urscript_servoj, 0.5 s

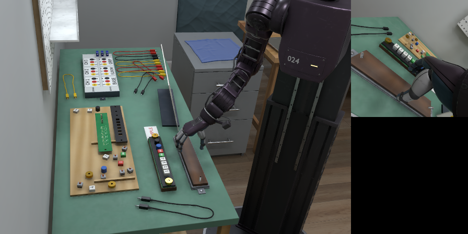R joints -39 14 2 126 -19 -64 60, 240 -272 65, 2 1 -100, 71 -70 1, 65, tips 12 1 105, 18 78 105, 3 78 105, -11 79 102, -23 80 90. Torso joints 775. Base. Camera 1223 226 896, -73 -42 -54, -54 84 7
servoj([-0.6876, 0.2487, 0.0316, 2.2052, -0.3330, -1.1186, 1.0471])
rq_move(50)
set_thumb([0.012, 0.001, 0.105])
set_index([0.018, 0.078, 0.105])
set_middle([0.003, 0.078, 0.105])
set_ring([-0.011, 0.079, 0.102])
set_little([-0.023, 0.080, 0.090])
set_torso([0.775])
set_base([0.000, 0.000, 0.0000])

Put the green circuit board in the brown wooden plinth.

servoj([-0.6916, 0.2654, 0.0255, 2.2270, -0.3276, -1.1423, 1.0557])
rq_move(57)
set_thumb([0.012, -0.004, 0.104])
set_index([0.016, 0.083, 0.105])
set_middle([0.003, 0.056, 0.096])
set_ring([-0.010, 0.063, 0.098])
set_little([-0.022, 0.071, 0.092])
set_base([0.000, 0.000, 0.0003])
